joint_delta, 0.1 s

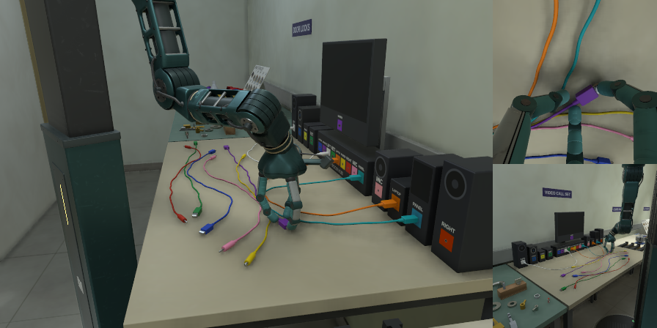R joints 84 8 83 38 -93 86, 182 -338 868, -2 -4 -100, -98 -20 3, 34, tips 0 -17 153, 37 21 152, -14 8 154. Torso joints 824. Base. Camera -306 -849 1210, 58 75 -30, 79 -62 -3

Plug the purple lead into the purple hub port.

R510509496506459476498t500500500i497498501m500500501 B500500500
